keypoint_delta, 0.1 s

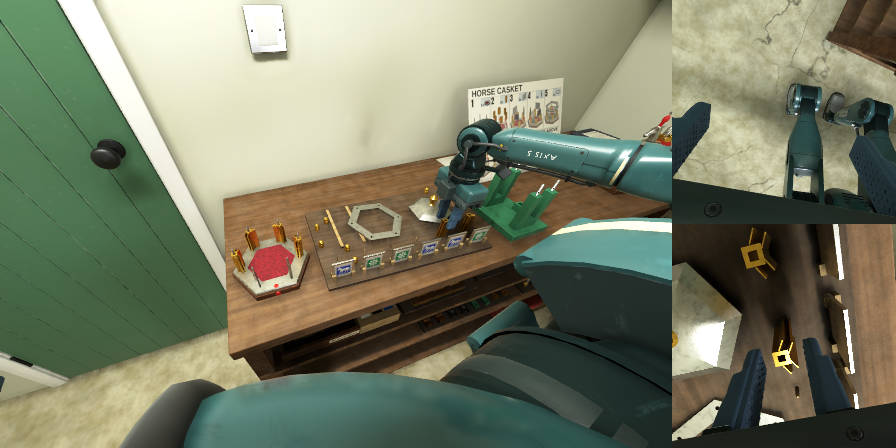R 277 413 455, 1 100 -1, 29 -1 -96, 31. L -364 252 27, -1 100 0, 87 0 49, 110. Base. Head -29 43. Camera 485, 0 69 73, 100 0 0

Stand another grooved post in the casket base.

R500515500 L500500500 B500500500
